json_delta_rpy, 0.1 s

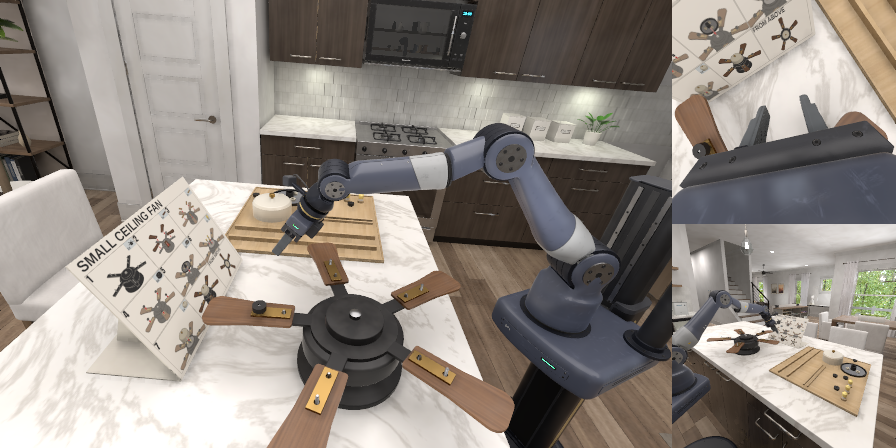R 701 -315 174, 40 -35 -85, -65 -76 0, 46. Base. Camera 887 361 614, -38 -79 -47, -92 40 7

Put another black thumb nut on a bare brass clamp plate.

{"arm": {"position": {"x": 0.2, "y": -0.7, "z": -0.4}}, "base": {"forward": -11.2, "left": -22.2, "turn_left": 0.0}}
